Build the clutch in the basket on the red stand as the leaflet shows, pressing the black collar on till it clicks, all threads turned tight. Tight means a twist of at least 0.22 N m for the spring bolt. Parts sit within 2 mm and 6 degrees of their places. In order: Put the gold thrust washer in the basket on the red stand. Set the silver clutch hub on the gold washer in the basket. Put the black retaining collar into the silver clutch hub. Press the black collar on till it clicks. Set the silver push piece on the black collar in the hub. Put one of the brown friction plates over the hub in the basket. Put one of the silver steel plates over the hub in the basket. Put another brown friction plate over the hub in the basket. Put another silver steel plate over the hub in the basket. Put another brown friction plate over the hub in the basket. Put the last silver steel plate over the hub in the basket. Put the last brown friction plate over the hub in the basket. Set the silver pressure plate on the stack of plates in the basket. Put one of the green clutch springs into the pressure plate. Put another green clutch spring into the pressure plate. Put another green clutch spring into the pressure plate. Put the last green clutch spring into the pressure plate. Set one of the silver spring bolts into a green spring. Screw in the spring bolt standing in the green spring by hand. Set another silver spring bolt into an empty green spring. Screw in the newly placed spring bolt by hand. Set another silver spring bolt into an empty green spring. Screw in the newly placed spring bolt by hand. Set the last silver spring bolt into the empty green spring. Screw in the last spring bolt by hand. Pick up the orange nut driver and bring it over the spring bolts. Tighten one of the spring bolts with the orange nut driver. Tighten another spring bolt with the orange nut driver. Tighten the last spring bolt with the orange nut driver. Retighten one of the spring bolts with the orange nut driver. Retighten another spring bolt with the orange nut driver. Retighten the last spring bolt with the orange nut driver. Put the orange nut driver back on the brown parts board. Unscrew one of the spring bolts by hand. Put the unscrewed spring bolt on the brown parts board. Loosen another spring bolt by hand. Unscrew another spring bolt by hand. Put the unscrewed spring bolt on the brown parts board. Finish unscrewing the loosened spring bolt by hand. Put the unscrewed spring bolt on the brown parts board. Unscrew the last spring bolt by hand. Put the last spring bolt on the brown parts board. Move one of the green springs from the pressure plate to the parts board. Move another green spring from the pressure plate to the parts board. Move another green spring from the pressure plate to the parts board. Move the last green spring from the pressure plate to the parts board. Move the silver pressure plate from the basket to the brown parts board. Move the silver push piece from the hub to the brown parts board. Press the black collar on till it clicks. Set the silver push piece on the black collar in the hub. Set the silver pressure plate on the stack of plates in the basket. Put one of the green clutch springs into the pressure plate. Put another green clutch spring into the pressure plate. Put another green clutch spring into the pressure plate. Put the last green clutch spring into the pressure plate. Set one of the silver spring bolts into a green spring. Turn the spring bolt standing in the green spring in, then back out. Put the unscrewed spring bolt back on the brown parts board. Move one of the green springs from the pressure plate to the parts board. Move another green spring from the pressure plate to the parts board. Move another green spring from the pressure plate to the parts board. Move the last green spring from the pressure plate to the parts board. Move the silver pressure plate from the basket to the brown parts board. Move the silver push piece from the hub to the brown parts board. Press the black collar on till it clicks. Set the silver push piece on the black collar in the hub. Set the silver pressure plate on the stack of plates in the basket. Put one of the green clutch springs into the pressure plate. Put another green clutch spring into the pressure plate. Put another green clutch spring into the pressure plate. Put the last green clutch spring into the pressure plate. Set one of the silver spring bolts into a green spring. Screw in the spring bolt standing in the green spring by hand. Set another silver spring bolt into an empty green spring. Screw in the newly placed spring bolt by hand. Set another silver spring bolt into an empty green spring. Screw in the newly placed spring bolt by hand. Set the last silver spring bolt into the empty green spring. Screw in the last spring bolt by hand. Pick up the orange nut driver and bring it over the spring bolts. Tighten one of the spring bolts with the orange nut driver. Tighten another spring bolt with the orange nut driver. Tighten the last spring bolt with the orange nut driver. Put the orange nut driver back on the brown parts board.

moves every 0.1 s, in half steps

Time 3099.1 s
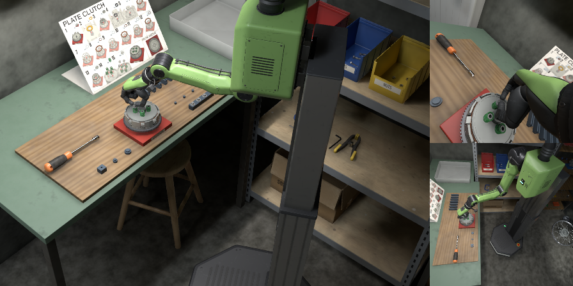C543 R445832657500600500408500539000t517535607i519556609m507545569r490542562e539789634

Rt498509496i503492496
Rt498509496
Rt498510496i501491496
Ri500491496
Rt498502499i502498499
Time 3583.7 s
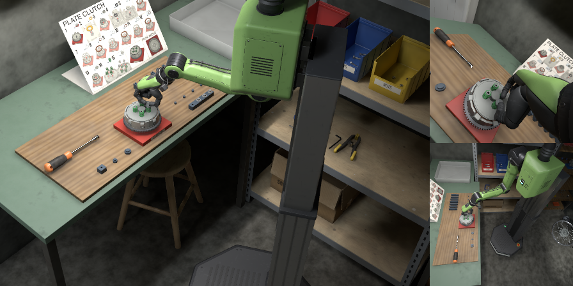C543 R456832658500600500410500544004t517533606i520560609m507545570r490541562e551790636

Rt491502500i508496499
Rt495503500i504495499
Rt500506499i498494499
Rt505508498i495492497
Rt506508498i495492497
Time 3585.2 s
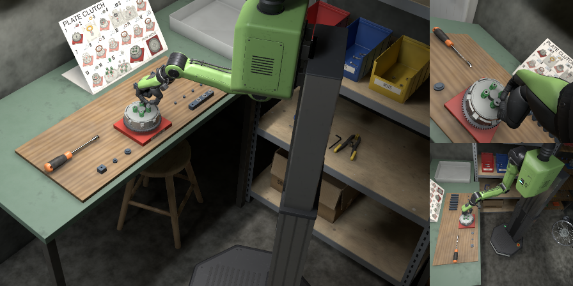C543 R457832659500600500410500544000t515538605i519553608m507545570r490541562e551790636

Rt504495501i499507501
Ri500507501
Rt498498500i503503500
Rt493500500i507499500
Rt490501500i508497500
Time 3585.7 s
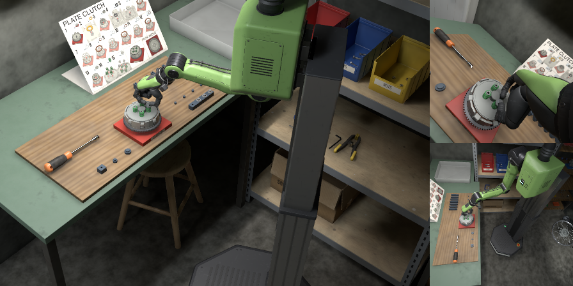C543 R456833658500600500410500544004t515533606i522559609m507545570r490541562e551790636

Rt493502500i506496500
Rt499504499i501495499
Rt504508498i496492497
Rt506509497i494491496
Rt506505499
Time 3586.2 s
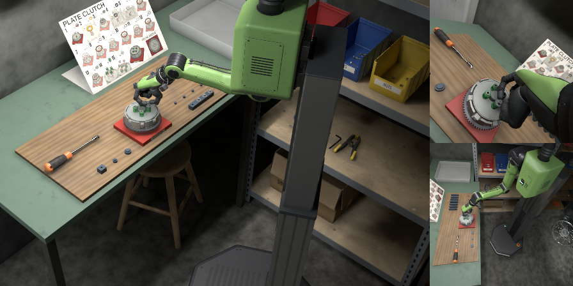C543 R456832658500600500410500544000t510538606i525554608m507545570r490541562e551790636

Ri497494497
Rt506506497
Rt506506497
Rt506506496i497494496
Rt507506496
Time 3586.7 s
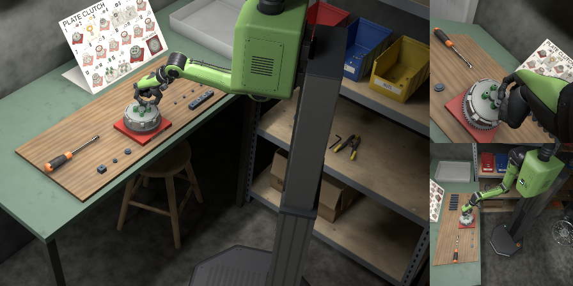C543 R456832658500600500410500544000t513537607i523554609m507545570r490541562e551790636

Ri497494496
Rt507507496
hold
Rt503497501i499503501
Rt504496500i499506501
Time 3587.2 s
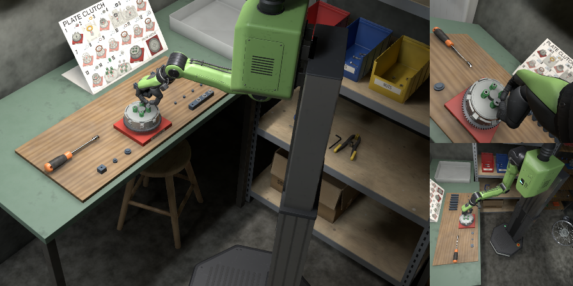C543 R457832659500600500410500544000t515537606i519553608m507545570r490541562e551790636

Rt504495500i499507501
Rt500498500i502504500
Rt494500500i506501500
Rt490501500i508498500
Rt491502500i507497500
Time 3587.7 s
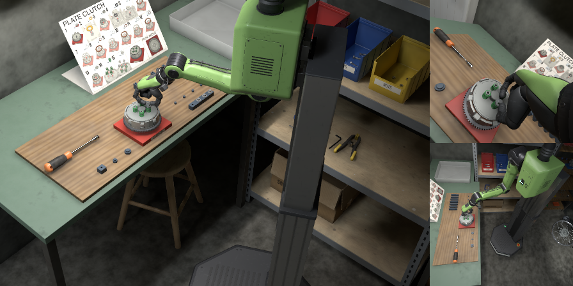C543 R456833658500600500410500544003t513533606i524559609m507545570r490541562e551790636

Rt496503500i503495499
Rt502506499i498493498
Rt506509498i495491497
Rt507507498i495493497
hold
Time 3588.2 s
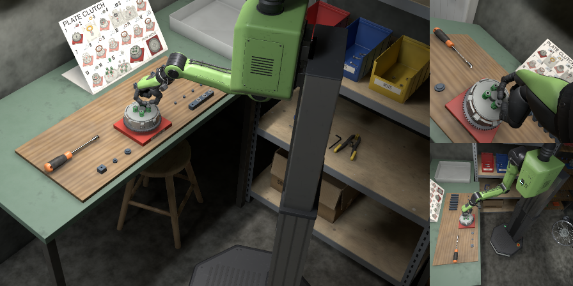C543 R456832658500600500410500544000t511538606i525553609m507545570r490541562e551790636

hold
Rt506505497
Rt506506496i497494496
Rt507506496
Rt507506496
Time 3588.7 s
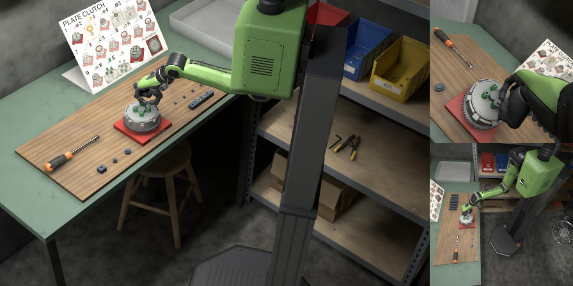C543 R457832658500600500410500544000t513537606i521554608m507545570r490541562e551790636

Rt507506497i499494497
hold
Rt504498500i499502500
Rt504497500i499505500
Rt504495500i499507500
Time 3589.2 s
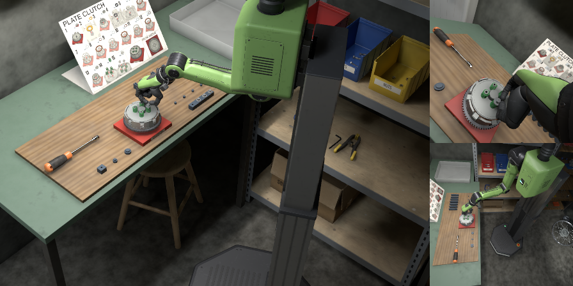C543 R457832658500600500410500544000t517535606i519555608m507545570r490541562e551790636

Rt501497500i500505501
R500502500t496499500i504502500
Rt492501500i508498500
Rt490502500i508496500
Rt494503500
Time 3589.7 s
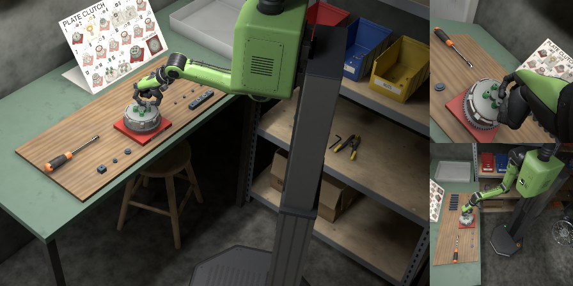C543 R457833658500600500410500544003t511533606i526558608m507545570r490541562e551790636

Rt499505500i499494499
Rt505508498i496492497
Rt507509497i495491496
Rt506505498i496494497
R500500500t506505498
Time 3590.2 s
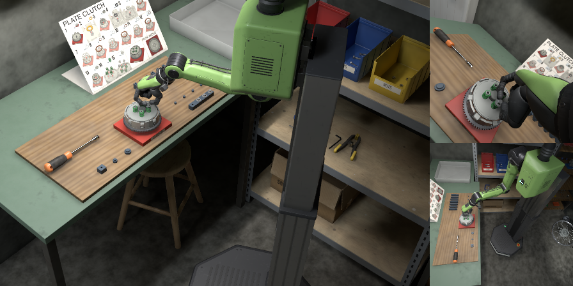C543 R457833658500600500410500544000t511538606i526553609m507545570r490541562e551790636

Rt506505497
Rt507505497i496493496
hold
Rt508506496i497494496
Ri498494496
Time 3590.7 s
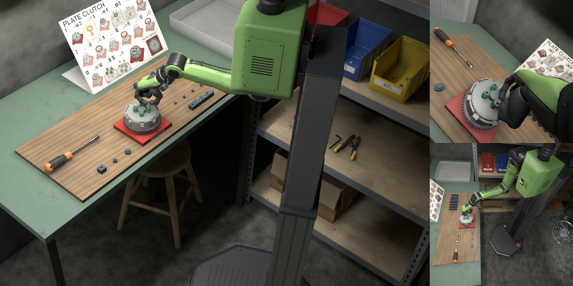C543 R457832658500600500410500544000t514537607i521554609m507545570r490541562e551790636

hold
Rt506506497
Rt504497500i499503500
Rt504496500i499506500
Rt503495500i499507501
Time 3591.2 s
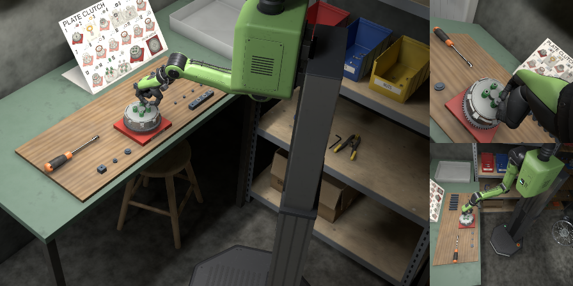C543 R457833658500600499410500544001t517535606i519556608m507545570r490541562e551790636

Rt498498500i502504501
Rt493500500i506500500
Rt491502501i509497500
Ri507496500
Rt498504500i502495499
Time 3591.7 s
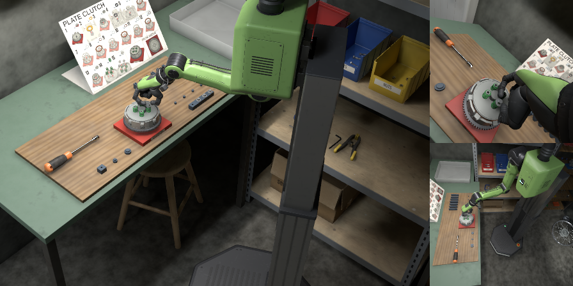C543 R457833658500600500410500544002t510534607i527557609m507545570r490541562e551790636

Rt503507498i497493498
Rt505509497i494491496
Rt506506498
hold
Rt506505497i497494496
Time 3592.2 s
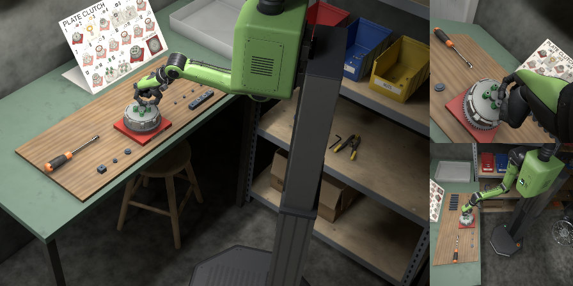C543 R456832658500600500410500544000t511537607i524554608m507545570r490541562e551790636

Rt506506497
Rt507506496
Ri498494497
Rt507507496
hold
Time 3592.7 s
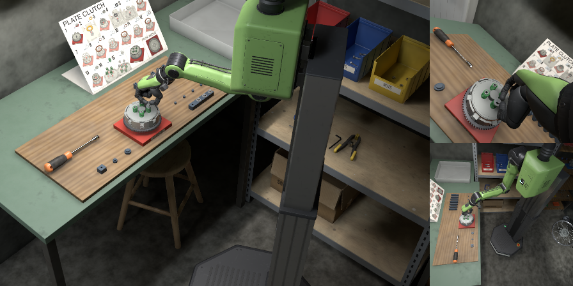C543 R457832659500600500410500544000t515537606i520553608m507545570r490541562e551790636

hold
Rt504498500i499502500
Rt504497500i499505501
Rt504496500i499507501
Rt500498499i501505500
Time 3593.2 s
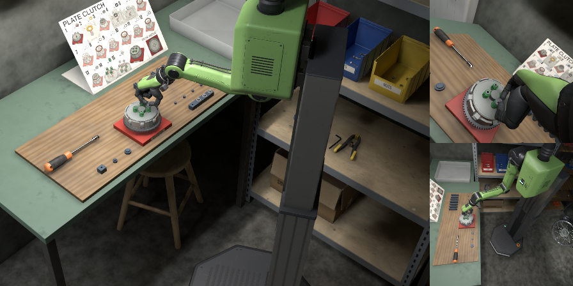C543 R457833658500600500410500544002t518534606i518558609m507545570r490541562e551790636

Rt495499500i505501500
Rt491501500i507498500
Rt491502501i507497500
Rt495503500i503496499
Rt501506499i499494498
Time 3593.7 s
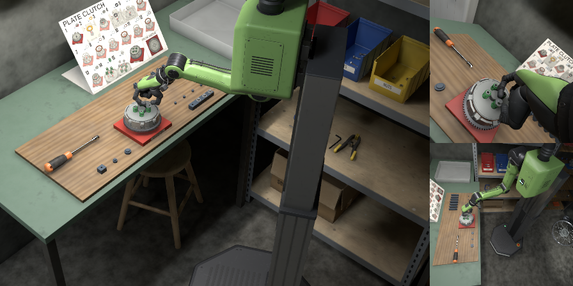C543 R457833658500600500410500544001t508535606i527557608m507545570r490541562e551790636

Rt506508498i496491497
Rt506508497i495491497
Rt506505498i496494497
hold
Rt507506497
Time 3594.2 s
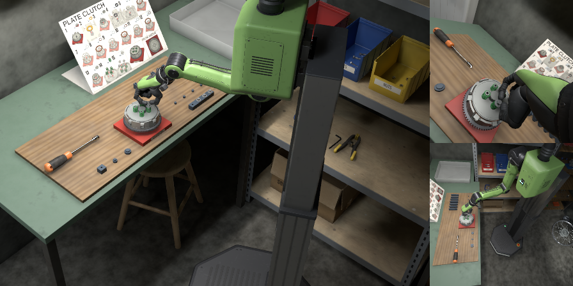C543 R456832658500600500410500544000t511537607i523553608m507545570r490541562e551790636

hold
Rt507506496i498494496
Rt507506496i497494496
Rt507506496
Rt507507496i499494497
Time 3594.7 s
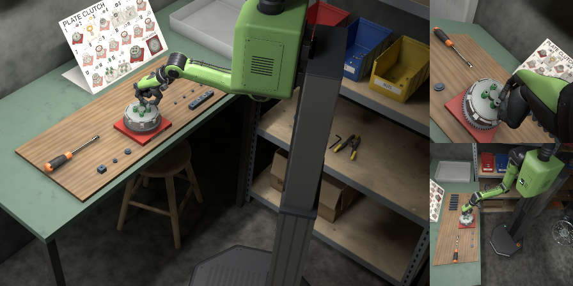C543 R457832659500600500410500544000t514537606i519553608m507545570r490541562e551790636

Rt506506497i500495498
Rt504497500i499504501
Rt504496500i499507501
Rt503496500i500507501
Rt497498500i503504500
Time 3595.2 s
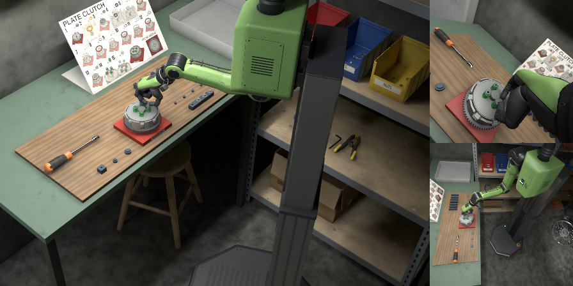C543 R457833658500600500410500544003t518533606i518559609m507545570r490541562e551790636

Rt493500500i507500500
Rt490501501i508497500
Rt493502500i505496500
Rt499504500i501494499
Rt504508498i496492497
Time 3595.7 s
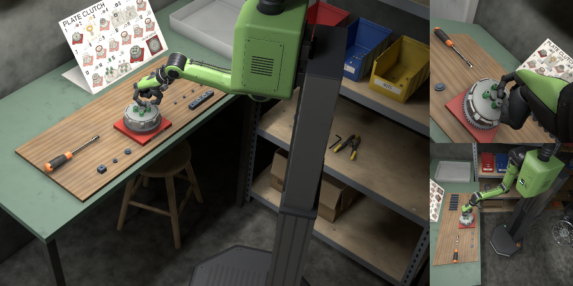C543 R457833658500600500410500544000t509535606i527555608m507545570r490541562e551790636

Rt507509497i495491496
Rt506506498
hold
Rt506505497i496494496
Rt507505497
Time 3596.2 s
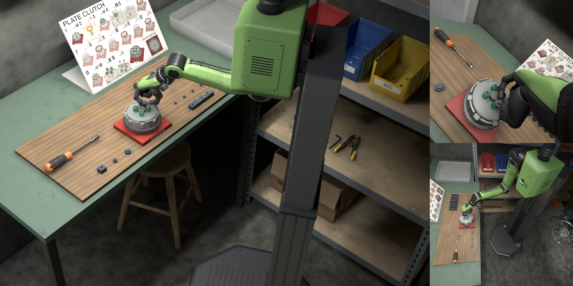C543 R456832658500600500410500544000t511537607i524554609m507545570r490541562e551790636

hold
Rt507506496
Ri498494496
Rt506507496
Rt506507497i499494497
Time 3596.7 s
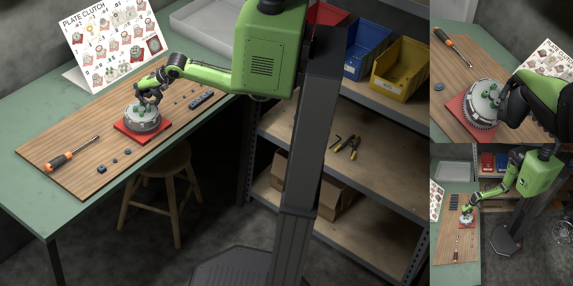C543 R457833659500600500410500544000t515537606i519553607m507545570r490541562e551790636

Rt503497500i499503501
Rt504496500i499506501
Rt504496500i499507501
Rt500498500i502504500
Rt494500500i506501500
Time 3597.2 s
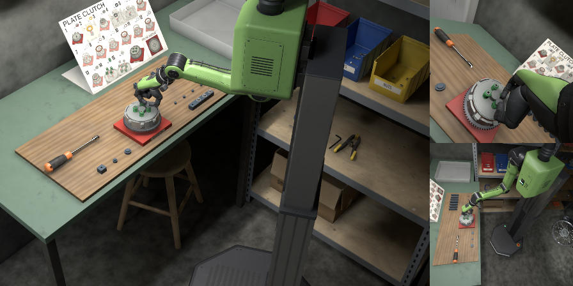C543 R456833658500600500410500544004t519533606i519560608m507545570r490541562e551790636

Rt490501500i508498500
Rt491502500i507497500
R500500500t496503500i502495499
Rt502506499i498493498
Rt506509498i495491497
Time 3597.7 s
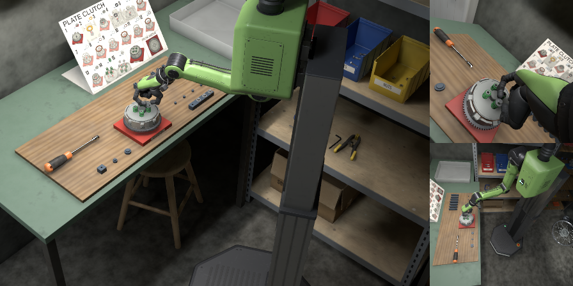C543 R456833658500600500410500544000t509536606i526554607m507545570r490541562e551790636

Rt507507499
Ri496494497
Rt507505498
hold
Rt507506496
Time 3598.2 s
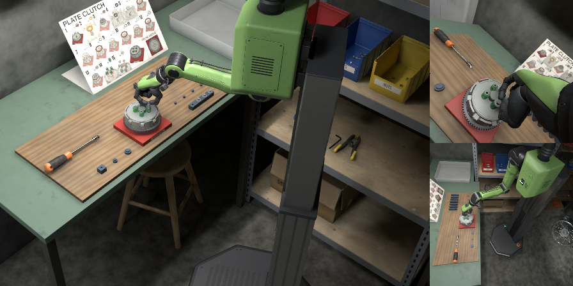C543 R457832658500600500410500544000t512537607i523554609m507545570r490541562e551790636

Ri498494496
Rt507506496
Ri498494496
hold
Rt504498500i498502500
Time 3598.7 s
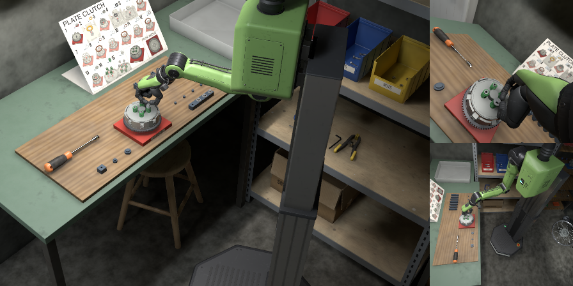C543 R457833659500600500410500544000t515538606i520553608m507545570r490541562e551790636

Rt504496500i498505501
Rt504495500i498507501
Rt501497500i500505501
Rt496499500i504502500
Rt492501500i508498500
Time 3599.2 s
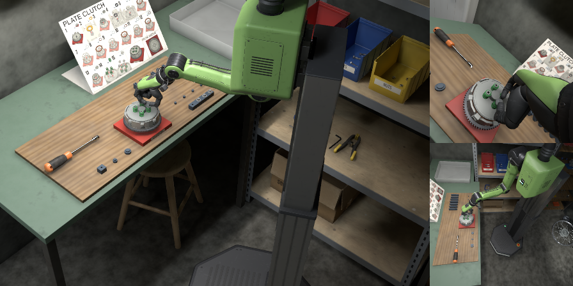C543 R456833658500600500410500544005t517532606i519560609m507545570r490541562e551790636

Rt491502500i509496499
Rt494503500i505496499
Rt499505500i499494499
Rt504508498i495492497
Rt506509498i494491497
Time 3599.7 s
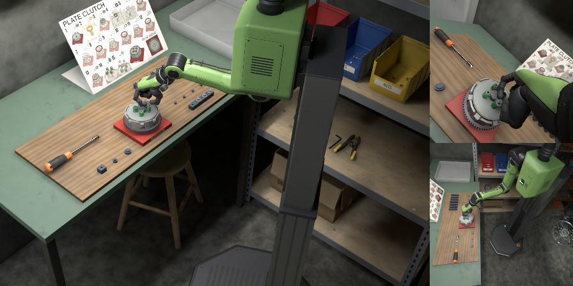C543 R456833658500600500410500544000t510538606i525553608m507545570r490541562e551790636

Rt506505498i496494497
Ri497494497
Rt506505497
Rt506506497
Rt507506496i498494496
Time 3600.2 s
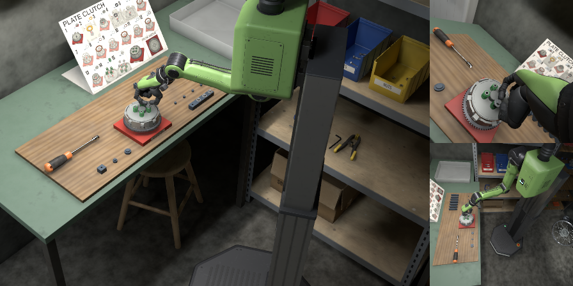C543 R456832658500600500410500544000t512537607i523553608m507545570r490541562e551790636

Ri497494496
Rt507506496
hold
Rt506506497i500495498
Rt504497500i499504501
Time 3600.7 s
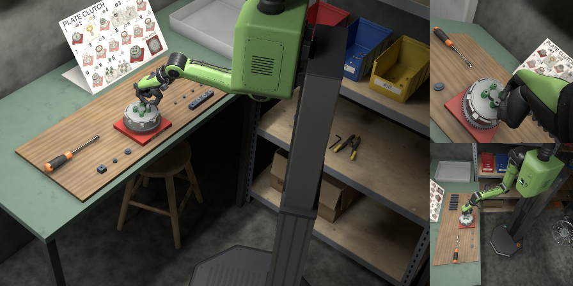C543 R457833659500600500410500544000t515537606i519553608m507545570r490541562e551790636

Rt504496500i499507501
Rt503495500
Rt498498500i502504500
Rt493500500i506500500
Rt491502501i509497500
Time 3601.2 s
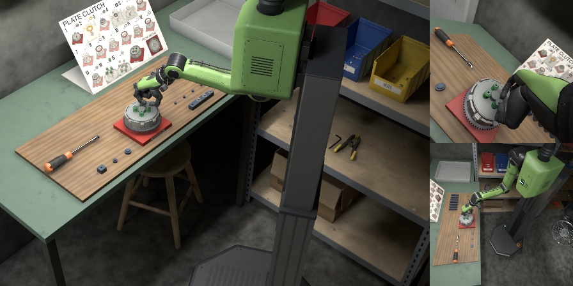C543 R456833658500600500410500544004t515533606i521560608m507545570r490541562e551790636

Rt493502501i507496500
Rt498504500i502495499
Rt503507498i497493497
Rt506509497i495491496
Rt506506498
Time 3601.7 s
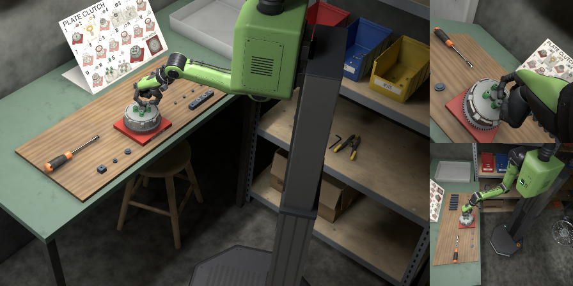C543 R456833658500600500410500544000t511538606i526553608m507545570r490541562e551790636

Ri496494497
Rt506505497i495494496
Rt506505497
Rt507505496
Rt507506496i498494497
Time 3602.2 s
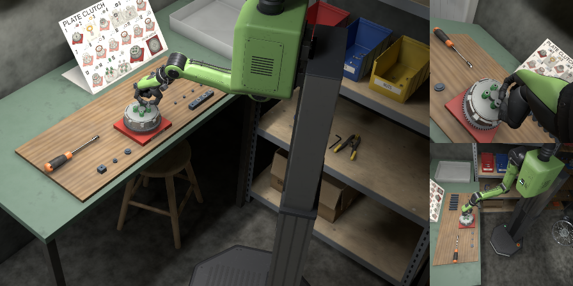C543 R457832658500600500410500544000t513537607i522554608m507545570r490541562e551790636

Ri498494497
R500502498t506507497
Rt506506497
Rt504498500i499503500
Rt504496500i499506500
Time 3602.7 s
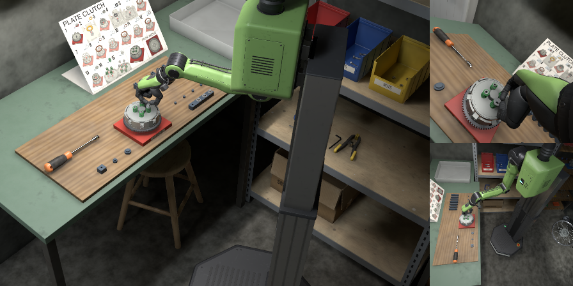C543 R457833659500600500410500544000t515537606i519553608m507545570r490541562e551790636

Rt504496500i499507500
Rt500498500i500504501
Rt495499500i504501500
Rt491501500i508498500
Rt491502500i508497500
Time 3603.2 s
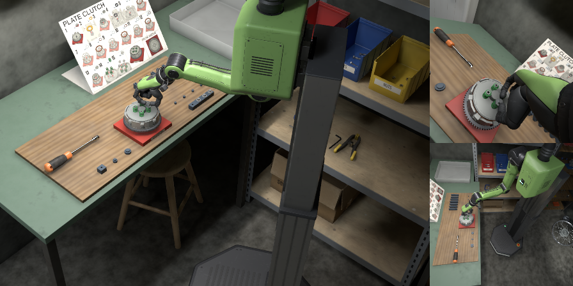C543 R456833658500600500410500544004t513533606i523559608m507545570r490541562e551790636

Rt495503500i504496500
Rt501506500i499493499
Rt505508498i495491497
Rt506509498i495491497
Rt506505498i496494497
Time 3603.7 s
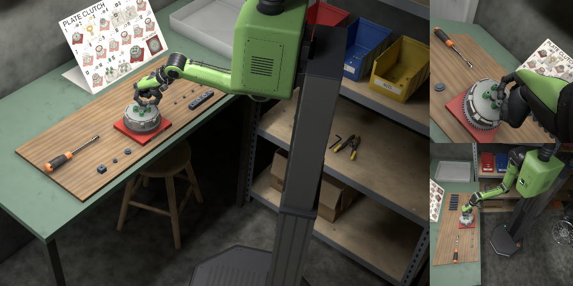C543 R456833658500600500410500544000t510538606i525553609m507545570r490541562e551790636

hold
Rt507505497
Ri497494496
Rt507506496i497494496
Rt507506496i497494496
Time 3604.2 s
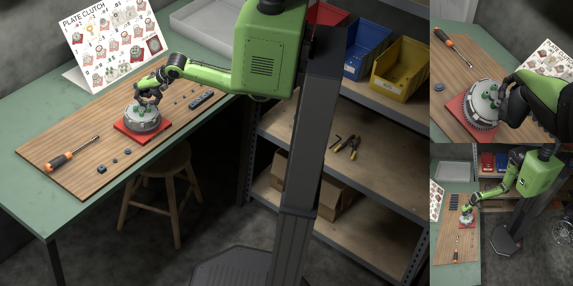C543 R457832658500600500410500544000t513537607i523554609m507545570r490541562e551790636

Rt507506496i497494496
hold
Rt506506497
Rt504502498i501498498
Rt504498500i500504500
Rt504495500i499507500
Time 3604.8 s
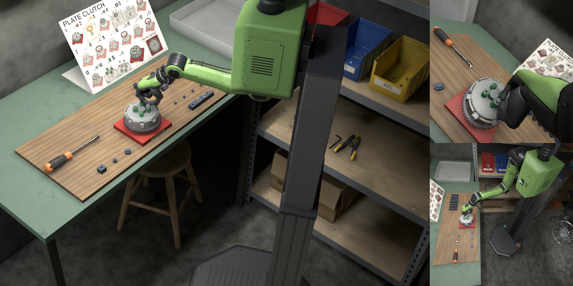C543 R457833659500600500410500544000t516537605i519554607m507545570r490541562e551790636

hold
Rt501498500
hold
Ri501500500
Ri500501500
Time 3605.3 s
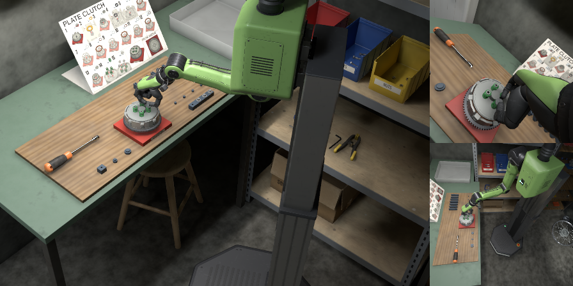C543 R456833658500600500410500544004t519533606i518560608m507545570r490541562e551790636

Rm500499503r500500502
Rt499499501i499502500m499499505r500499504
Rr500499504
Rt499500501i500500499
Ri500499500
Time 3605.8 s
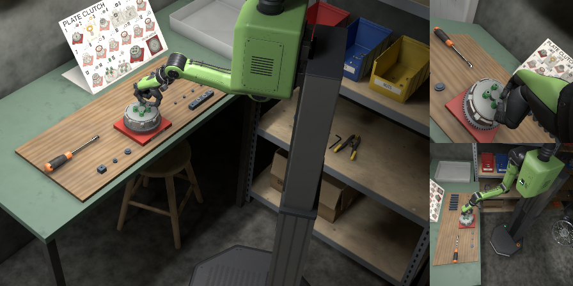C543 R457833658500600500410500544005t517532607i518561608m506543574r490540566e551790636

Rt500501500
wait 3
R500500498500498500500
R502498498
hold
R502498498
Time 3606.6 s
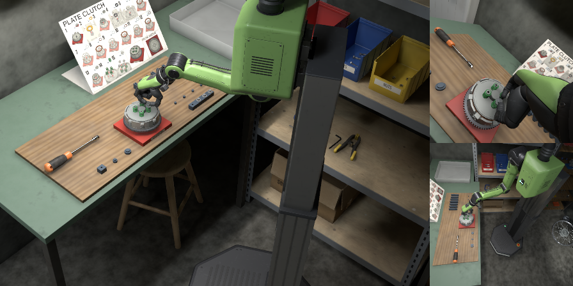C543 R457832658500600500410500543005t518533607i518561608m506543574r490540566e551790636

R500498498500498500500
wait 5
R500500500500500500500
hold
hold
Rt500504500i501495500
hold
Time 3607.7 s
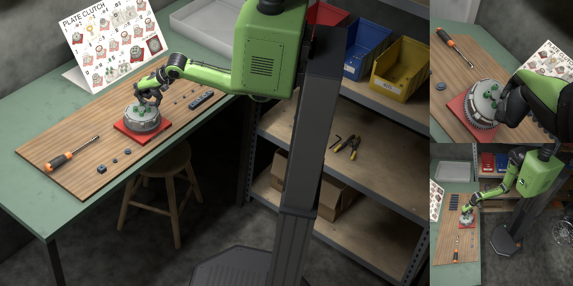C543 R457832658500600500410500543002t518534607i518559608m506543574r490540566e551790635

Ri501495500
Rt500498500i500495500
Rt500498499i500499499
Rt500500498i500498498m500500498r500500499
Rm500500497r500500497
